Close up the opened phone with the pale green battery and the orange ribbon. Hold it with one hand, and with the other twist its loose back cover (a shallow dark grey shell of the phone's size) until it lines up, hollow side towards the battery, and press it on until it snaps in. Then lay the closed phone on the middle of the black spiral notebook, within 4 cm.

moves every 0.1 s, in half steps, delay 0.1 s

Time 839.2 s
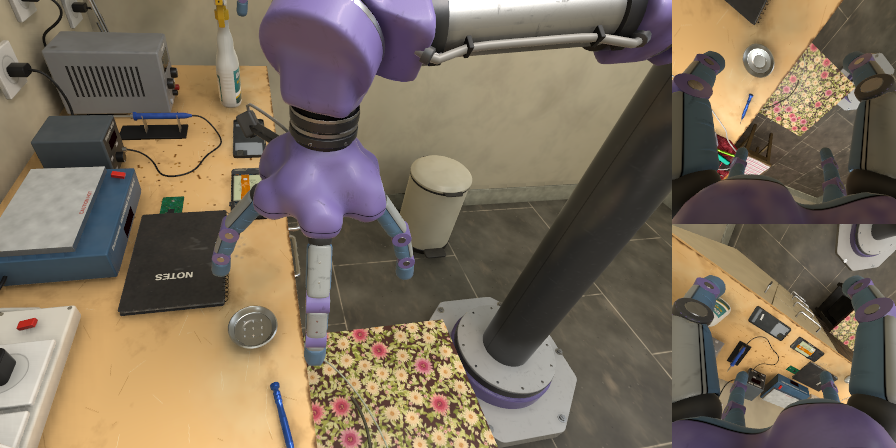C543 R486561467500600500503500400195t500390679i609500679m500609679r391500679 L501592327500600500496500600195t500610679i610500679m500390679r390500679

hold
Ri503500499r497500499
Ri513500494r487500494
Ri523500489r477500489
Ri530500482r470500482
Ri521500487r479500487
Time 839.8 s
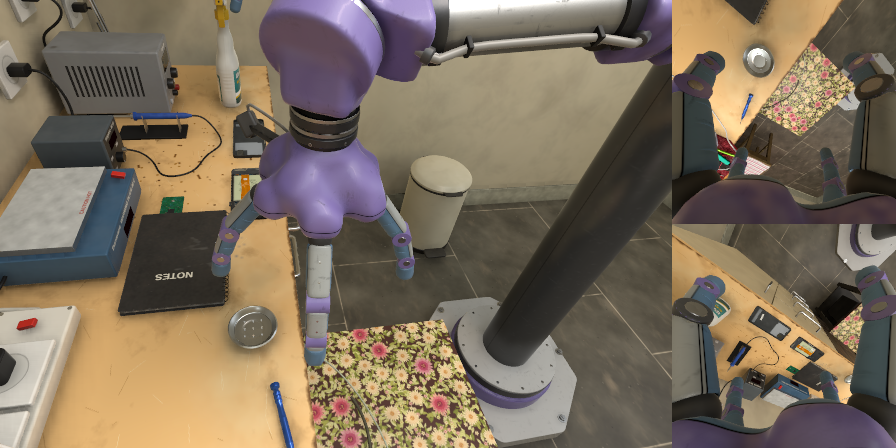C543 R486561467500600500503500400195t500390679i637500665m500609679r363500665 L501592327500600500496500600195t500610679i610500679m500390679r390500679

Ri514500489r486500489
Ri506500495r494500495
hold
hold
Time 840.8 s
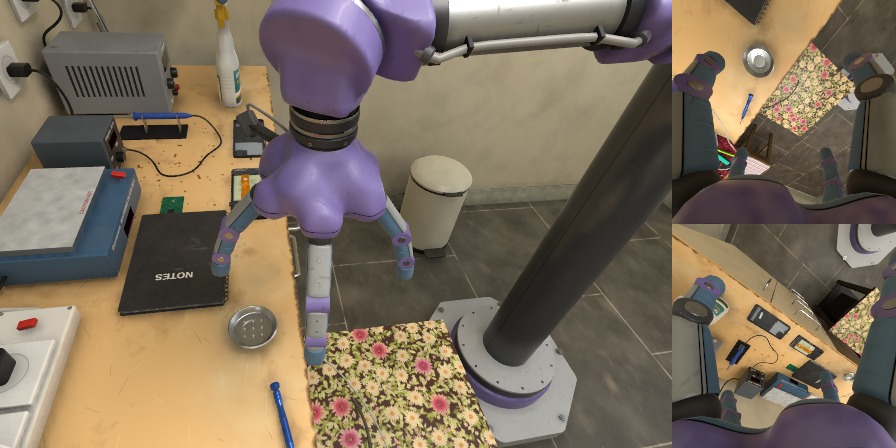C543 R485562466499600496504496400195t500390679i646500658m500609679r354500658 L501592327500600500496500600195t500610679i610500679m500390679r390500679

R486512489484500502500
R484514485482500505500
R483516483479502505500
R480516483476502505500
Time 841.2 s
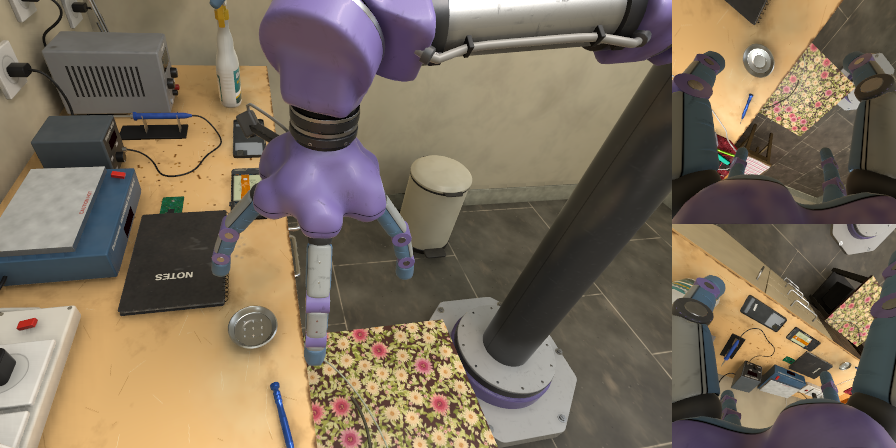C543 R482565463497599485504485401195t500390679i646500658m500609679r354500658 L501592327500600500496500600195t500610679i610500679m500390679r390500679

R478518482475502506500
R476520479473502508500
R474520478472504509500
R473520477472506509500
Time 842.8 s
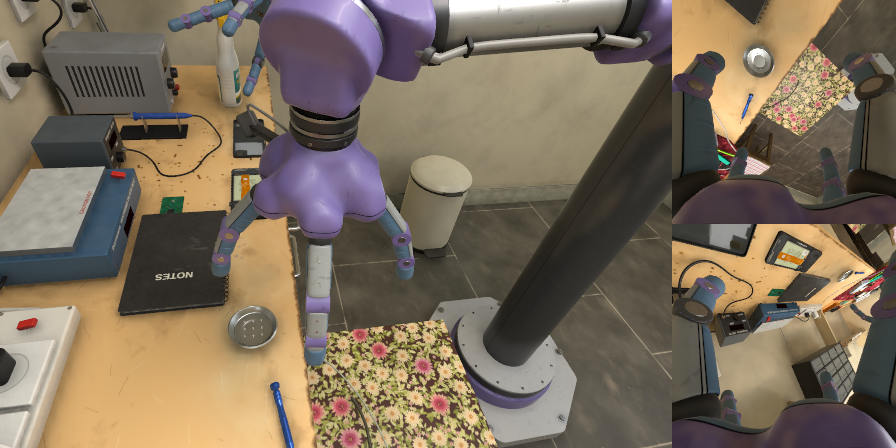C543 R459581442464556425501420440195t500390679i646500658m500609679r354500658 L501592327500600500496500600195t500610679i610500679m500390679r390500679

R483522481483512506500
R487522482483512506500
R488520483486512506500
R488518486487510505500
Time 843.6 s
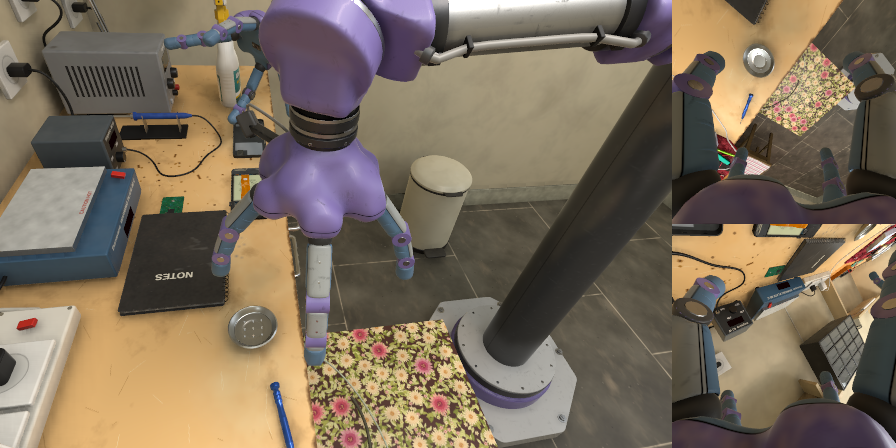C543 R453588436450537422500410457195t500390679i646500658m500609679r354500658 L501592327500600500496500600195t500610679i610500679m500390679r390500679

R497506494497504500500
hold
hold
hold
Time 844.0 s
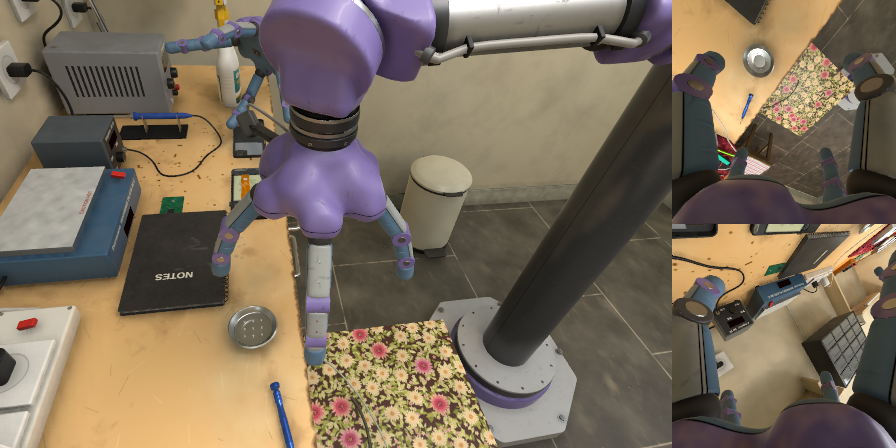C543 R452589435448536423499409459195t500390679i646500658m500609679r354500658 L501592327500600500496500600195t500610679i610500679m500390679r390500679

R503500503496502502500t500504500m500497500 Lt500496500i496500500m500504500r504500500
R509496505493506504500t500512500m500488500 Lt500488500i488500500m500512500r512500500
R511488508487516507500t500512500 Lt500488500i488500500m500512500r512500500
R513482510486524509500t500509500m500489500 Lt500491500i489500500m500511500r511500500
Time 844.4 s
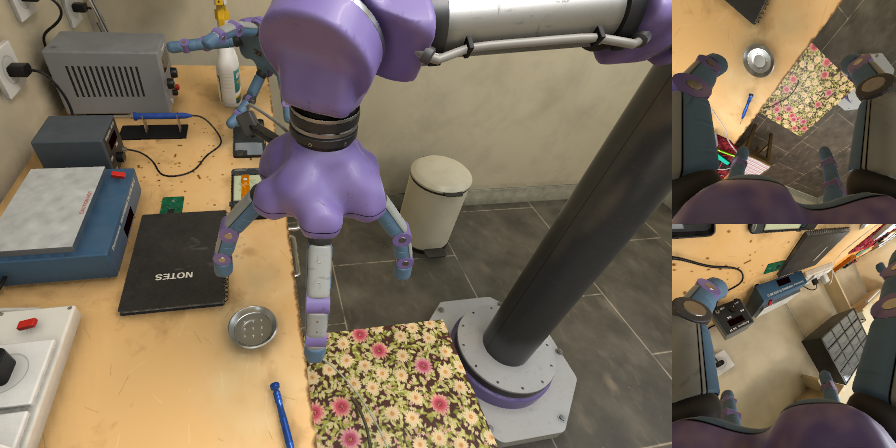C543 R453588435445532423500408462182t500399679i646500658m500601679r354500658 L501592327500600500496500600182t500601679i601500679m500399679r399500679

R509486511486528506500t500506500m500489500 Lt500495500i489500500m500511500r511500500
R505490513487530502500t500505500m500489500 Lt500495500i489500500m500511500r511500500
R502490510487532499500t500505500m500489500 Lt500494500i489500500m500511500r511500500
R502492507491528497500t500507500m500489500 Lt500493500i489500500m500511500r511500500
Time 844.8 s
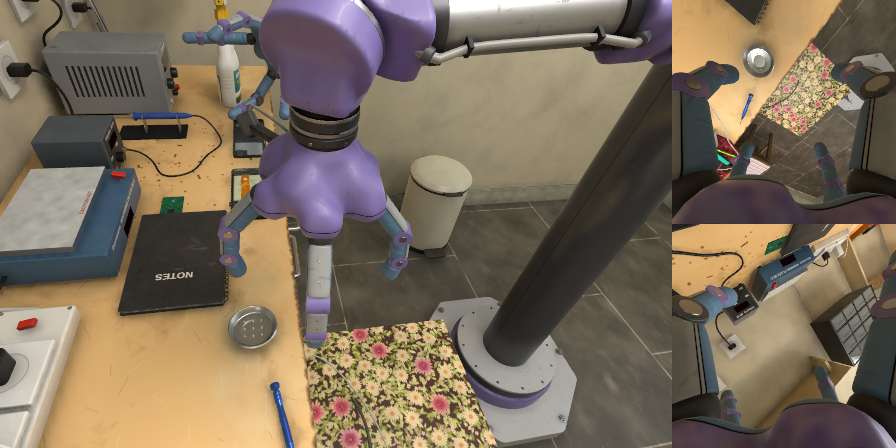C543 R454585438429523434495404471160t500408679i646500658m500587679r354500658 L501592327500600500496500600160t500592679i587500679m500413679r413500679

R502498504496520496500t500508500m500489500 Lt500492500i489500500m500511500r511500500
R500502503498514496500t500508500m500489500 Lt500492500i489500500m500511500r511500500
R499502501500512494500t500508500m500489500 Lt500491500i488500500m500512500r512500500
R499502501500512494500t500508500m500489500 Lt500491500i489500500m500511500r511500500
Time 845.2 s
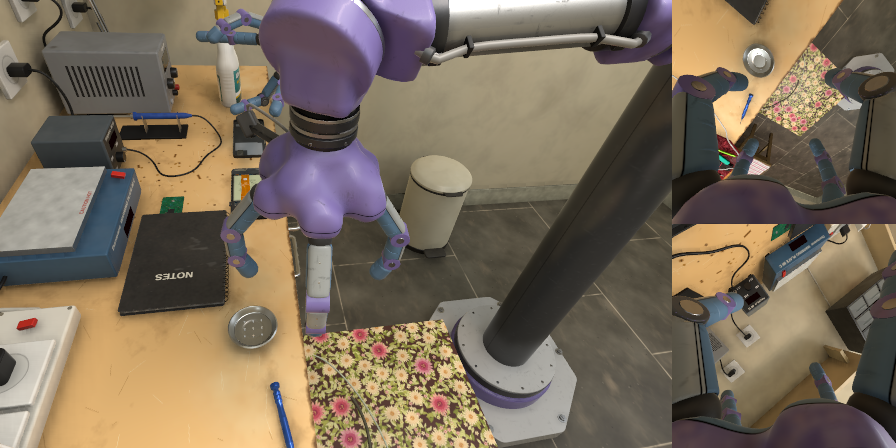C543 R454584440421523444489404476136t500418679i646500658m500574679r354500658 L501592327500600500496500600136t500582679i574500679m500426679r426500679

R497502503498514493500t500508500m500488500 Lt500491500i495500500m500505500r505500500
R499500504498514493500t500508500m500488500 Lt500491500i497500500m500503500r503500500
R500498503500514494500t500508500m500495500 Lt500500499
R500502503498514493500t500511500m500494500 Lt500496500i489500499m500511499r511500499
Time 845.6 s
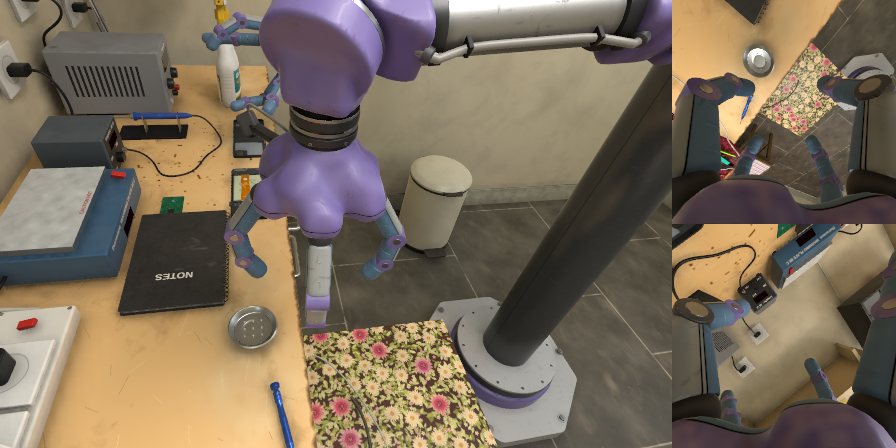C543 R454585441417527452482404478112t500429679i646500658m500560679r354500658 L501592327500600500496500600117t500571679i566500679m500434679r434500679

R500506503498522484500t500512500 Lt500495500i499500500m500501500r501500500
R502514504501530476500t500507500m500499500 Lt500495500
R504518501505532469500t500505499i499500501m500491498r501500501 Lt500496500
R506524497506530462500t500502499i500500499m500498499r500500499
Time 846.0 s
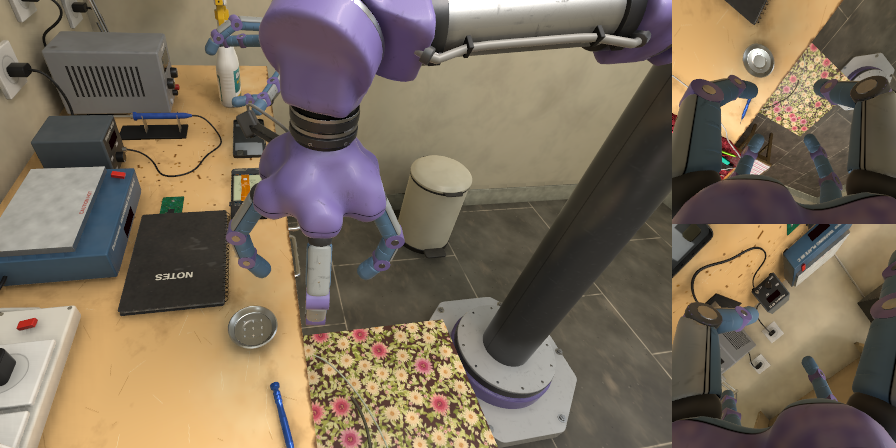C543 R454587442414537466467407482096t500440679i646500658m500556679r354500658 L501592327500600500496500600110t500567679i564500679m500436679r436500679

R507528493508526455500t500508499i498500501m500490498r502500501
R505530491510520449500t500503500i501500499m500503500r499500499
R500532492513514443500m500504501
R496534499514510442500
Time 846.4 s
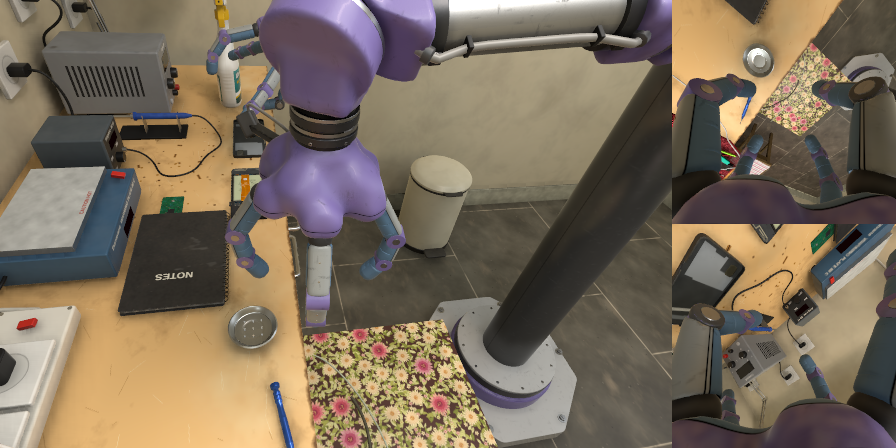C543 R456594442427566483436425485086t500446678i646500657m500551678r354500657 L501592327500600500496500600109t500565679i564500679m500436679r436500679

R489534509514506439500
R486536526516504437500
R485536541514502436500
R491536553513502440500
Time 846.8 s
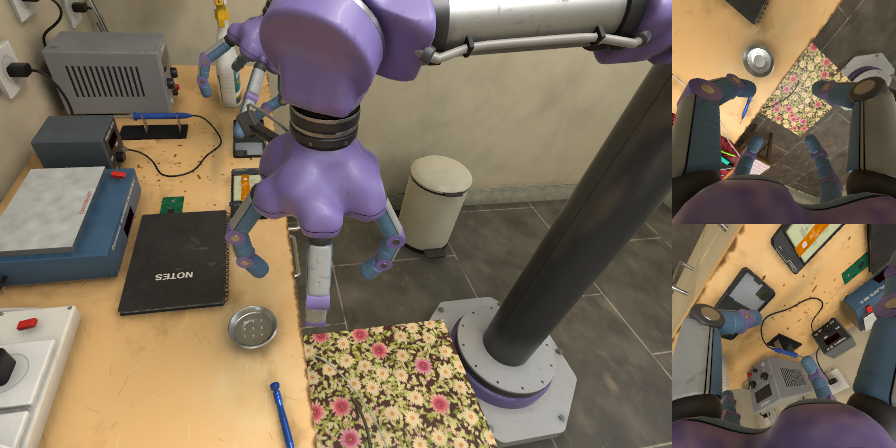C543 R455602445461592493410461482090t500445678i646500657m500555679r354500657 L501592327500600500496500600109t500565679i564500679m500436679r436500679

R497532558510504446500
R504526551508504457500
R507518539505504472500
R505514524504502484500
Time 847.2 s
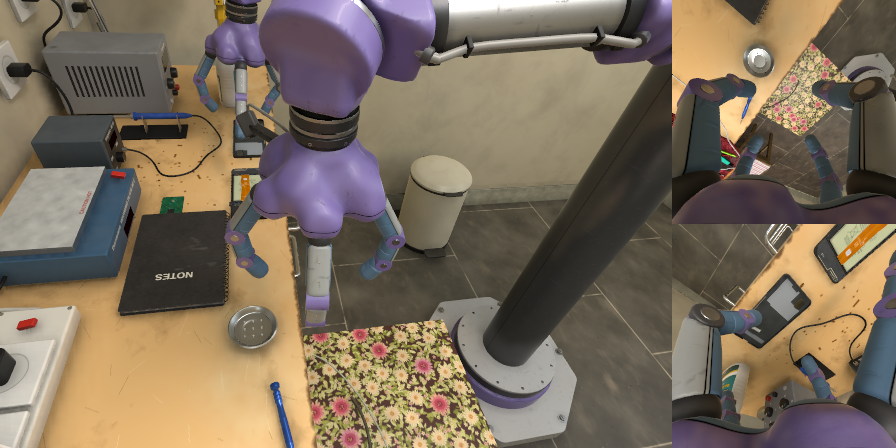C543 R456609455495600498402495482090t500445678i646500657m500555679r354500657 L501592327500600500496500600109t500565679i564500679m500436679r436500679

R502508510
R500504503
R501504501
R500506500
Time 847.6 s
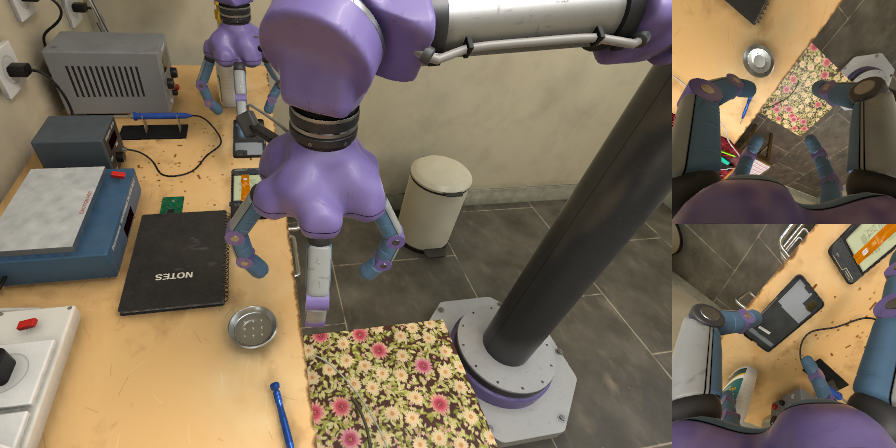C543 R457610458500600500402500483090t500445678i646500657m500555679r354500657 L501592327500600500496500600109t500565679i564500679m500436679r436500679

R500504500
R500502500
hold
R500502500
hold
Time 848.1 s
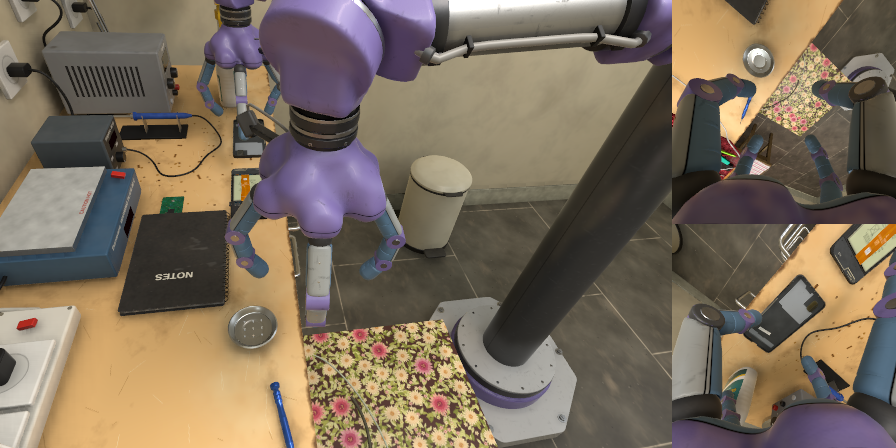C543 R457611458500600500402500483090t500445678i646500657m500555679r354500657 L501592327500600500496500600109t500565679i564500679m500436679r436500679

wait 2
R501508501
R501518501
R504536501
R506548503
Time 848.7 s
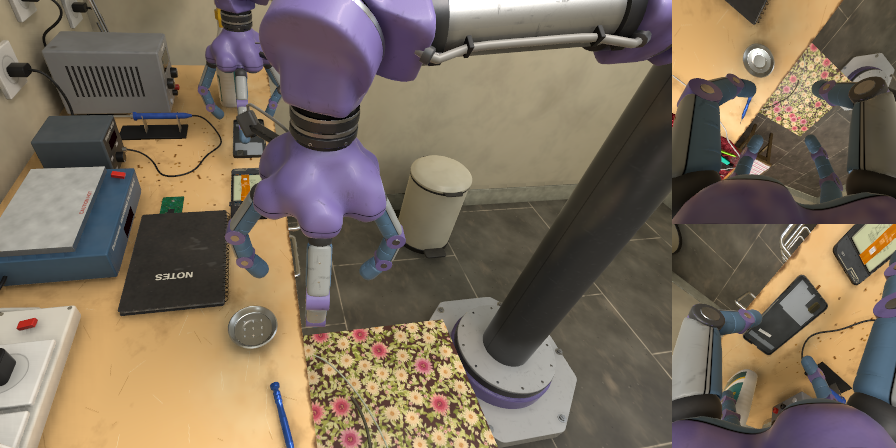C543 R457615458500600500402500483090t500445678i646500657m500555679r354500657 L501592327500600500496500600109t500565679i564500679m500436679r436500679

R506552503
R504546501
R501534501
R501526501
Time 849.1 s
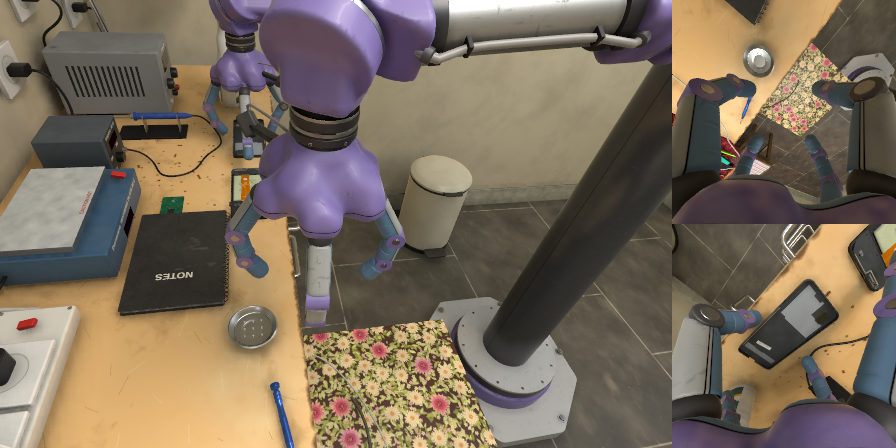C543 R458625458500600500402500483090t500445678i646500657m500555679r354500657 L501592327500600500496500600109t500565679i564500679m500436679r436500679

R500516500
R501510499
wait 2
R500498500
R500494500t500505500m500495500
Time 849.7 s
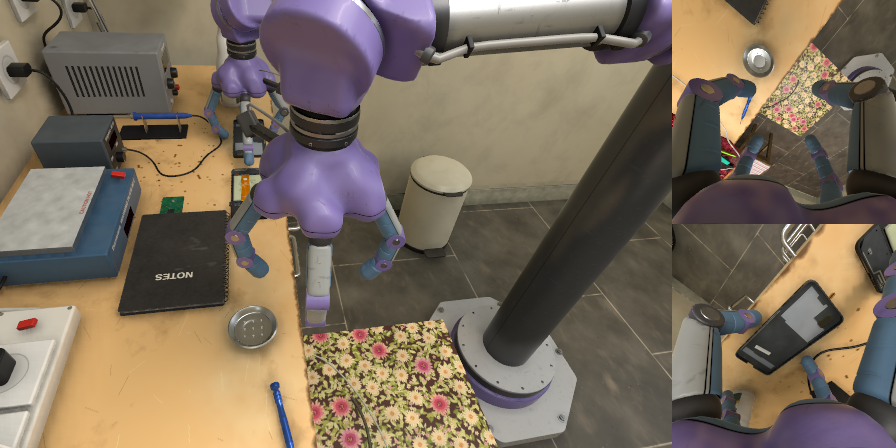C543 R458626458500600500402500483090t500445678i646500657m500555679r354500657 L501592327500600500496500600109t500565679i564500679m500436679r436500679

Rt500511500m500488500
Rt500511500m500488500
Rt500511500m500488500
Rt500511500m500488500
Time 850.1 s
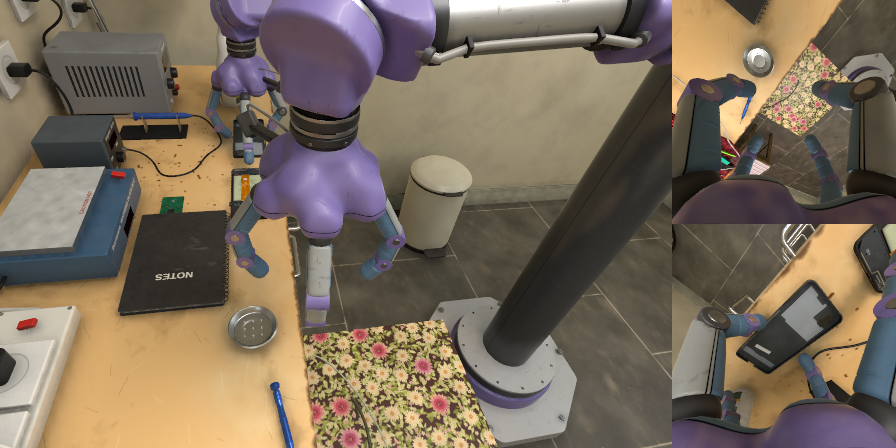C543 R458626458500600500402500483068t500456679i646500657m500544679r354500657 L501592327500600500496500600109t500565679i564500679m500436679r436500679

Rt500501499i499500501m500496498r501500501
Rt500505498i495500504m500490496r505500504
Rt500506498i493500506m500489496r507500506
Rt500508498i492500506m500489497r508500506
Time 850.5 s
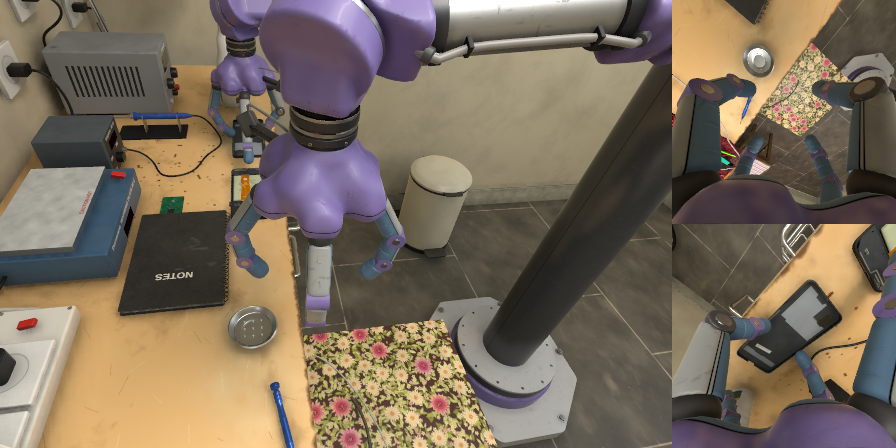C543 R458625458500600500402500483057t500462678i642500661m500538678r358500661 L501592327500600500496500600109t500565679i564500679m500436679r436500679

Ri492500506m500488496r508500506
Rt500508497i492500506m500486495r508500506
Rt500509497i493500505m500485495r507500505
R503500500t500510496i493500504m500484494r507500504 L501500496503500500500t500488500i488500500m500512500r512500500
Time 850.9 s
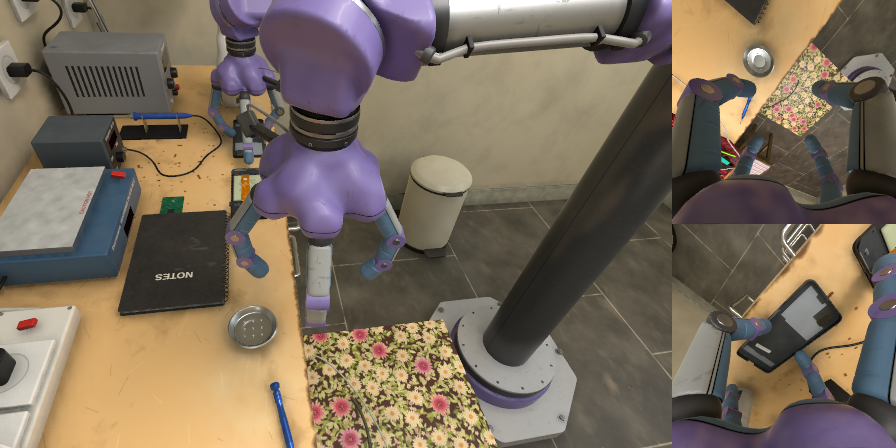C543 R458625458500600500402500483056t500462678i634500667m500538678r366500667 L501592327500600500496500600109t500565679i564500679m500436679r436500679

R503496500t500511496i494500503m500483493r506500503 L505500491510500501500
R504484501t500512496i495500503m500482493r505500503 L511498483521498501500t500487500i488500500m500512500r512500500
R507468498t500513495i496500503m500481492r504500503 L518498473533498504500t500487500i487500500m500513500r513500500
R510458498500502500500t500514495i496500503m500480492r504500503 L522494466540500508500t500487500i487500500m500513500r513500500
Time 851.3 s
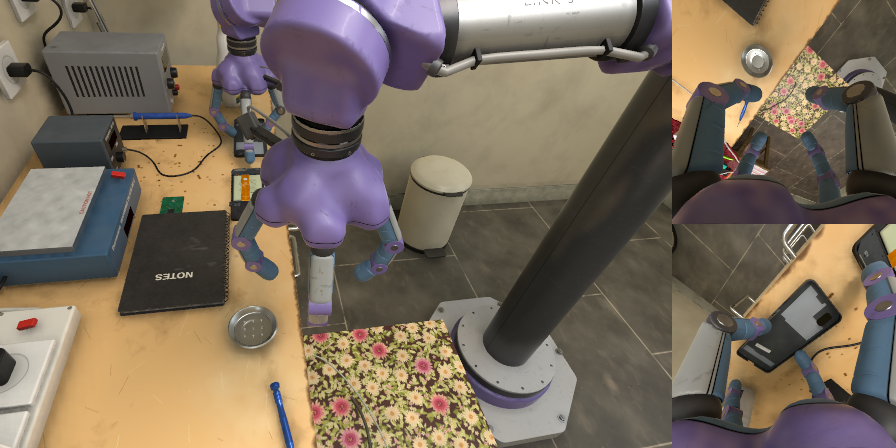C543 R459623458500600500402500483056t500462679i626500671m500538679r374500671 L502592325499599510495490599082t500550679i552500679m500448679r448500679

R513452493499502501500t500514494i496500502m500478491r504500502 L528490468536504512500t500498499i498500499m500502499r502500499
R515448487t500515494i496500502m500477490r504500502 L531484474533506515500t500494498i491500497m500509497r509500497
R518446481497500500500t500516493i496500502m500476489r504500502 L532484478530508515500t500497500i495500500m500505500r505500500
R521446476496500502500i496500502m500475489r504500502 L535484478526508516500t500495499i492500498m500508498r508500498
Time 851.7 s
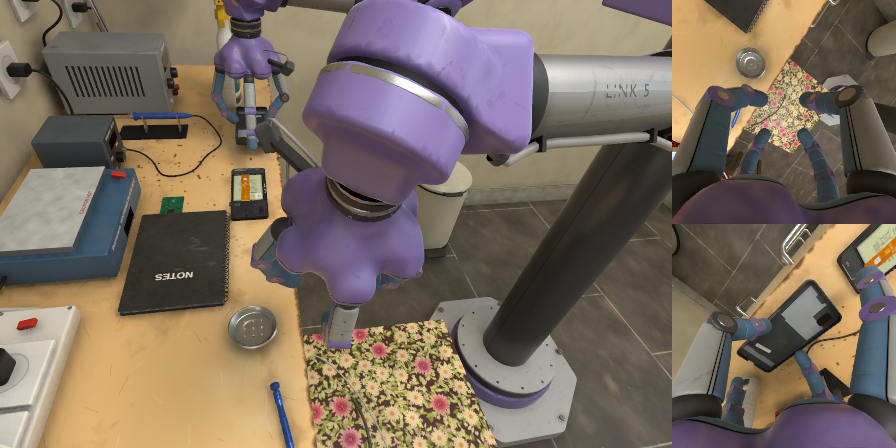C543 R462613456498600499401498484056t500462679i621500674m500538679r378500674 L508589320491593535501465594062t500541678i541500678m500459678r459500678

R525446468494498503500 L544484489522508518500t500490497i486500495m500514495r514500495
R527446460493498502500i496500501r504500502 L552484495517508519500t500499500i499500500m500501500r501500500
R530446454493498502500 L555484495516508521500t500503502i505500503m500495503r495500503
R536452448493496502500 L564484497513508521500
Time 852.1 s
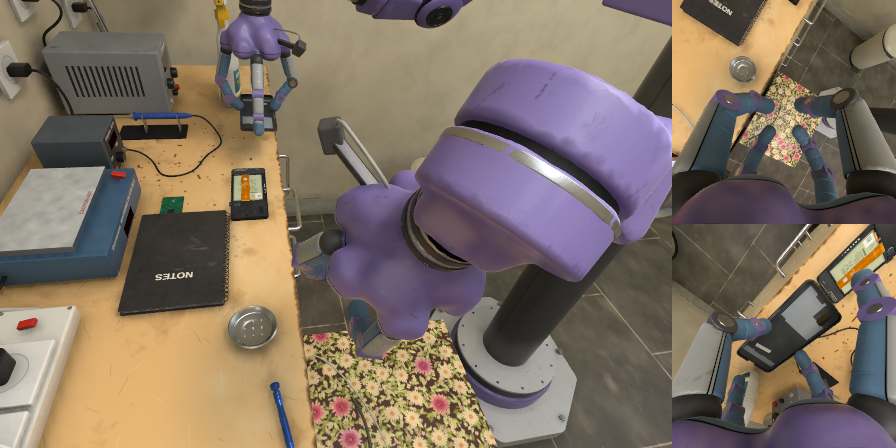C543 R467601449496600495402495483056t500462679i616500676m500538679r383500676 L516585317481586548512454588049t500535677i533500676m500467676r467500676

R543458444492494500500 L575484500512506522500
R547462440490494499500 L581484503512504522500
R555468428489492497500 L593478501512504522500
R570476407484488496500 L610470498515506525500
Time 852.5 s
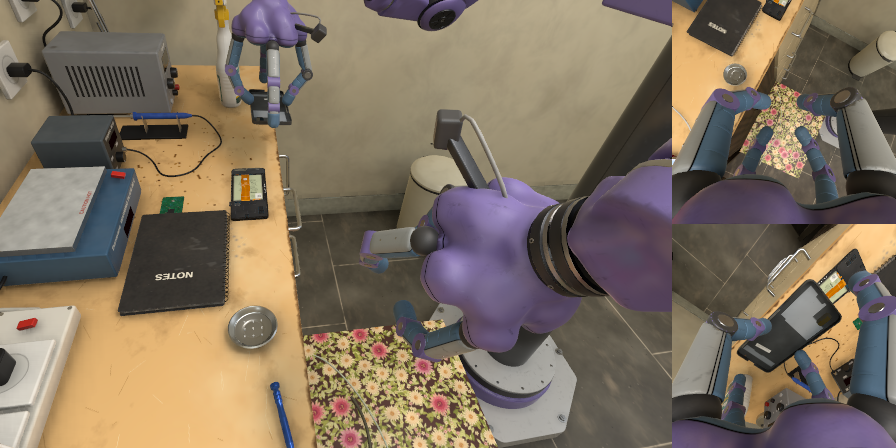C543 R478592435495599488403493479056t500462679i616500676m500538679r384500677 L534580317467576555524450583057t500538679i539500679m500461679r461500679

R578488392480484492500 L605470498515508522500
R577500391480484489500 L575476497512508517500
R571514391479484488500 L538484498509506508500
R571524385476484485500 L516494498
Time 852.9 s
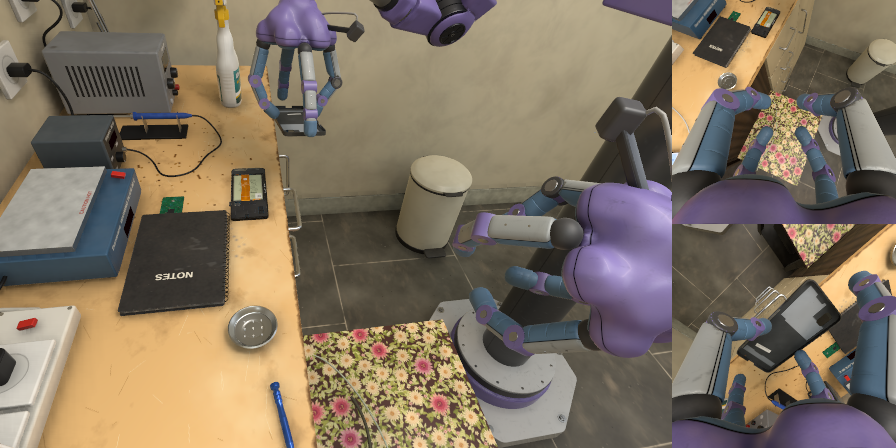C543 R492591414501597476405494470056t500462679i616500676m500538679r384500677 L550575317460568561534449579058t500538679i539500679m500461679r461500679

R568530380476484482500
R567532378476486482500
R567530376477486484500
R568528377477486486500
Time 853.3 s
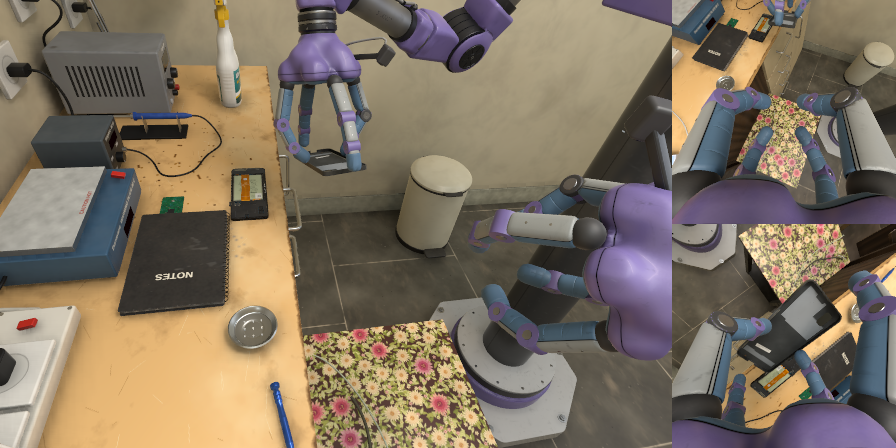C543 R509597385518589459409499459056t500462679i616500676m500538679r384500677 L551574317460567563535447578058t500538679i539500679m500461679r461500679

R568522377477486486500
R570514378480488486500
R567504384481490488500
R563496397484490490500
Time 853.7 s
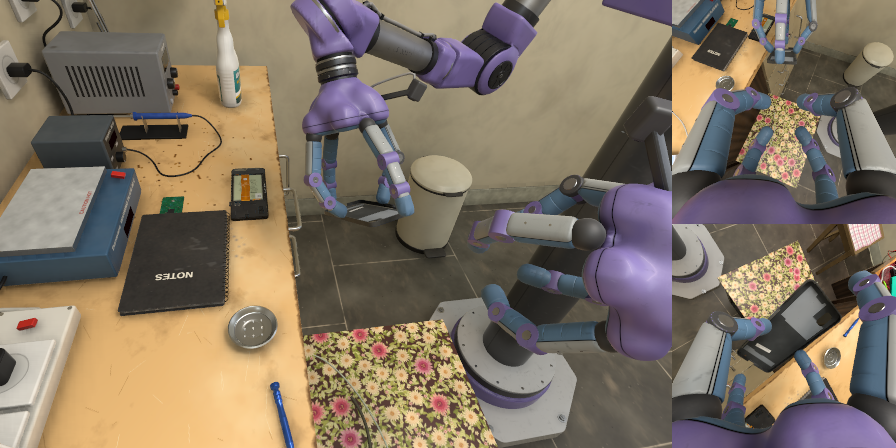C543 R522600362529581450412501452056t500462679i616500676m500538679r384500677 L551574317461567563535447578058t500538679i539500679m500461679r461500679

R551490421487492493500
R534490447493496496500
R516492471496498499500
R505496489
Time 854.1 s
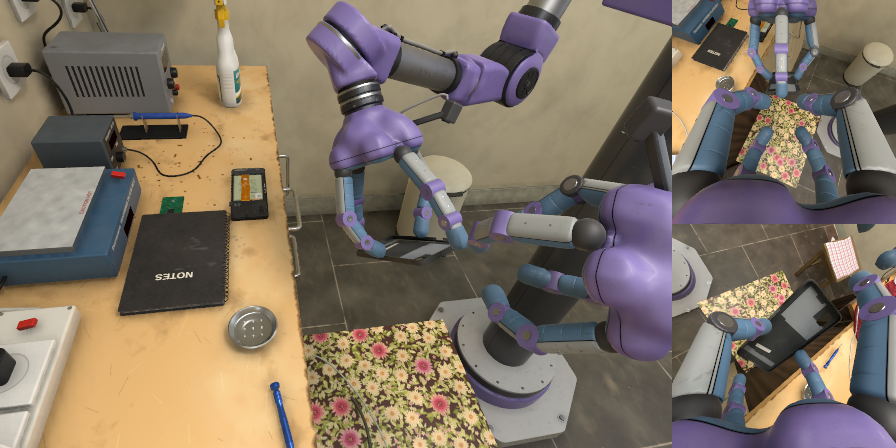C543 R532598347535576445415501447056t500462679i616500676m500538679r384500677 L551574317461567563535447578058t500538679i539500679m500461679r461500679

R501500499499500499500
hold
hold
L496506504
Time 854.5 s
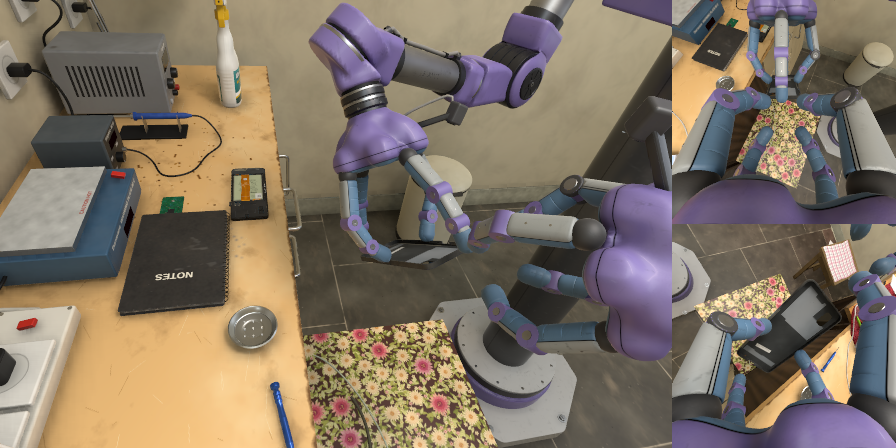C543 R532598346536575445415501447056t500462679i616500676m500538679r384500677 L551574317460567563535447578058t500538679i539500679m500461679r461500679

R499498501t500515494i500500501m500478490 L493512510
Rt500514494 L488522521
Rm500479491 L482532530t500494500i494500500m500506500r506500500
Rt500513494m500480491 L475542540t500488500i488500500m500512500r512500500
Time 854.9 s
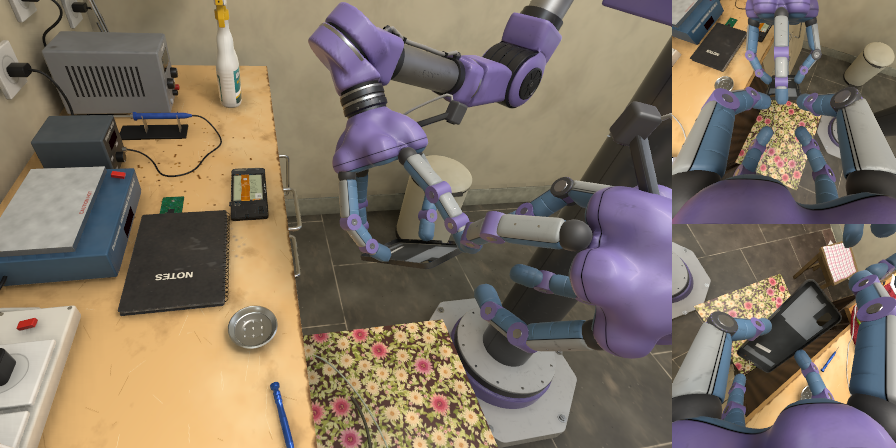C543 R532598346536575445415501447056t500462679i616500677m500538679r384500677 L549578320461567563535447578057t500538679i539500679m500461679r461500679

L473546543t500488500i488500500m500512500r512500500
Rt500513495 L473544540t500497499i497500499m500503499r503500499
L475538537t500495498i493500497m500507497r507500497
Rm500481492 L482532530t500496500i495500500m500505500r505500500
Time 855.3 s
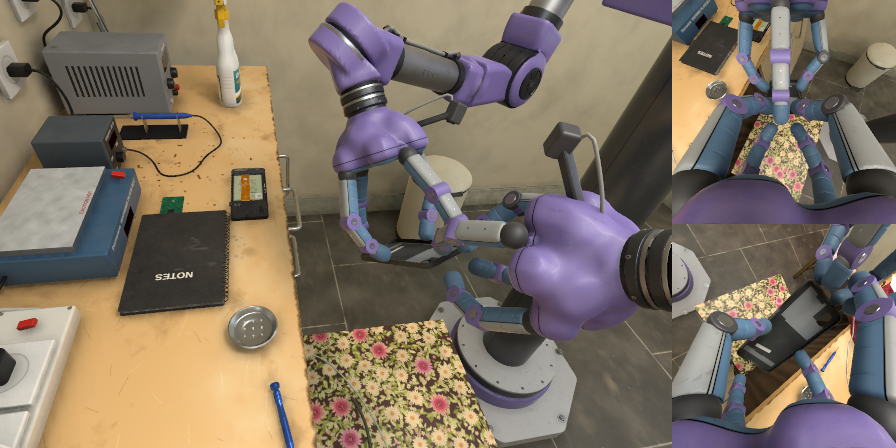C543 R532598346536575445415501447056t500462679i616500677m500538679r384500677 L543587328461567563535447577036t500527678i528500678m500472678r472500678

L486524523t500497499i495500498m500505498r505500498
L490516513t500494497i490500495m500510495r510500495
L495508509t500499500i499500500m500501500r501500500
Lt500497499i496500499m500504499r504500499
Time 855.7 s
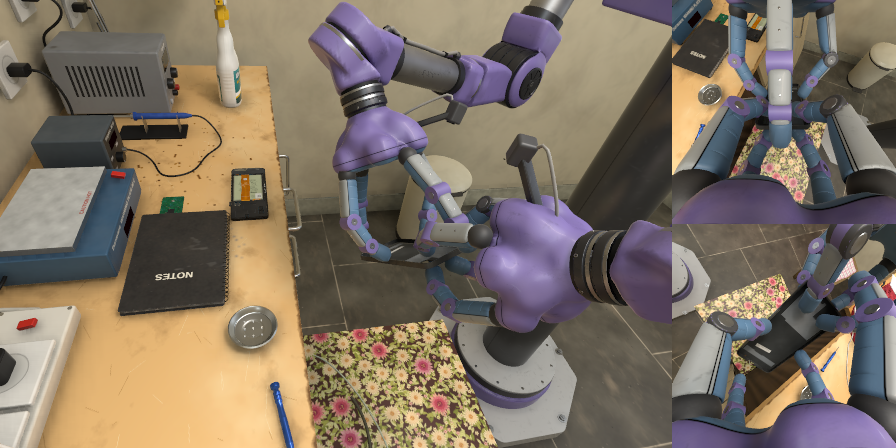C543 R532598346536575445415501447056t500462679i616500677m500538679r384500677 L541591333461567563535447578020t500521676i519500675m500481675r481500675

L499500501t500494497i491500496m500509496r509500496
Lt500502502i503500503m500497503r497500503
L500500500t500503502i503500502m500497502r497500502
Lt500502503i504500504m500496504r496500504
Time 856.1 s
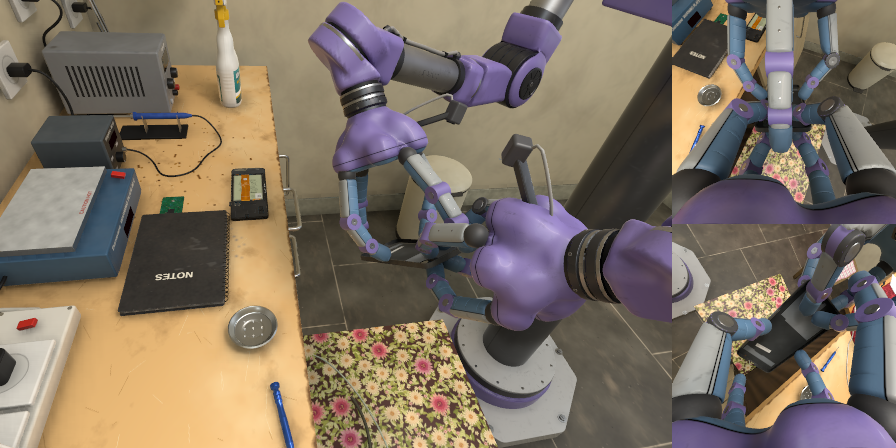C543 R532598346536575445415501447056t500462679i616500677m500538679r384500677 L540592333461567563535447578018t500520677i518500676m500482676r482500676

Lt500497501i499500502m500501502r501500502
hold
Lt500496500i496500500m500504500r504500500
Lt500495500i495500500m500505500r505500500
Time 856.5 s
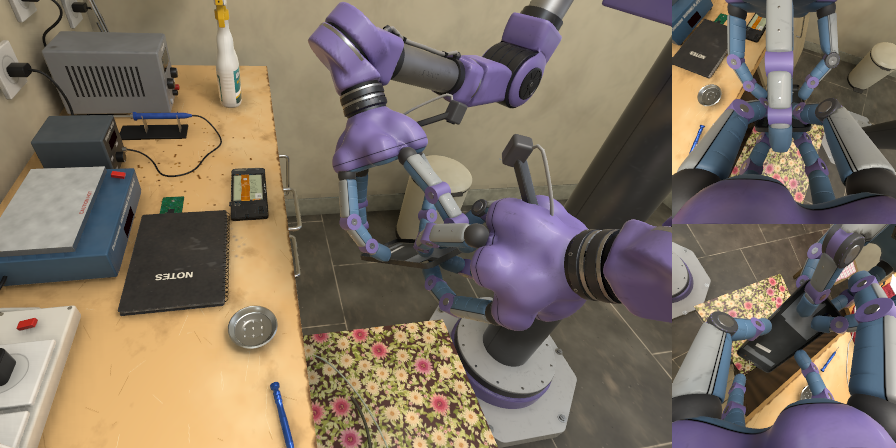C543 R532598346536575445415501447056t500462679i616500677m500538679r384500677 L540592333460567563535447578017t500518679i519500679m500481679r481500679

Li495500500m500505500r505500500
Lt500495500i495500500m500505500r505500500
Lt500495500i494500500m500506500r506500500
Lt500500499i494500500m500504500r506500500
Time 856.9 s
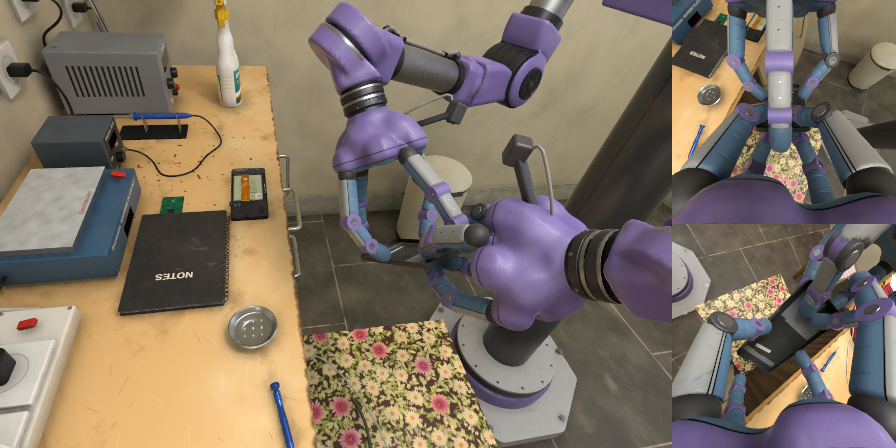C543 R532598346536575445415501447056t500462679i616500677m499538679r384500677 L541592333460567563535447578007t500513679i513500680m500486680r487500680

Lt500498499i496500498m500504498r504500498
Lt500493496i490500493m500511493r510500493
Lt500488494i484500489m500517489r516500489
Lt500487492i482500488m500519488r519500488
Lt500488493m500518489r518500489
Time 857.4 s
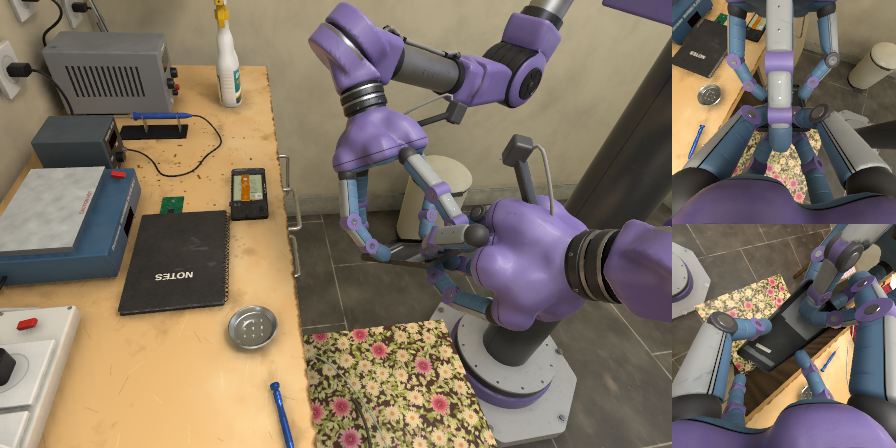C543 R532598346536575445415501447056t500462679i616500677m500538679r384500677 L540592333460567563535447578003t500511678i511500679m500489679r489500679

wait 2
Rt500509496i503500498m500484493r498500499
Rt500499498i514500492m500497497r486500492
Rt500486500i522500487m500512499r478500487
Rt500483501i521500487m500518500r479500486
Rt500486501i515500489m500518501r484500489
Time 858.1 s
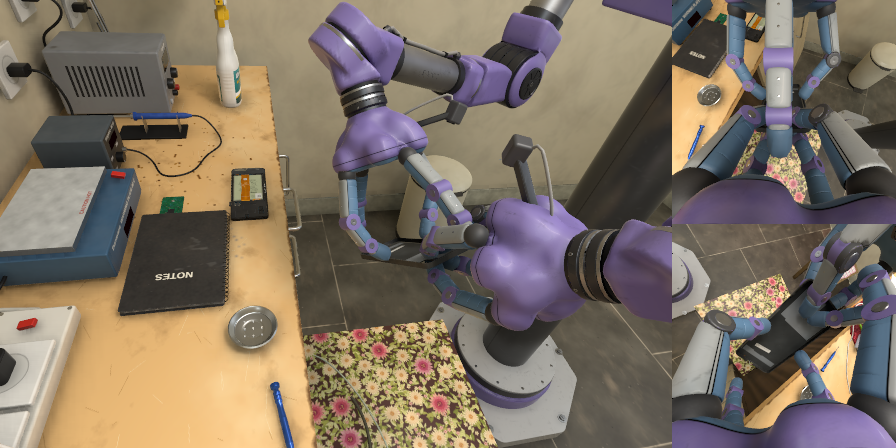C543 R532598346536575445415501447069t500454678i633500668m500543678r367500668 L541592333461567563535447578003t500511678i511500679m500489679r489500679

Ri510500492m500509500r490500492
Rm500503500r494500495
hold
R497496503
